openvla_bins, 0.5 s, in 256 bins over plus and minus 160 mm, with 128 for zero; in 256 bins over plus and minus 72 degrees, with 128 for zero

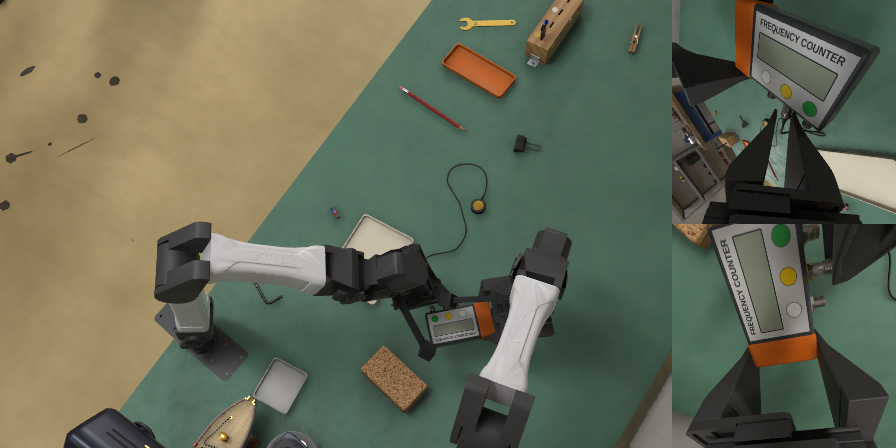R 259 168 1507, -8 35 94, -17 -93 33, 62. L 186 129 1518, 67 -4 74, -68 37 63, 16. Camera 1568, -12 -39 -91

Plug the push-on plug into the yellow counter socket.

128 129 128 128 127 126 175 101 111 123 128 126 129 113
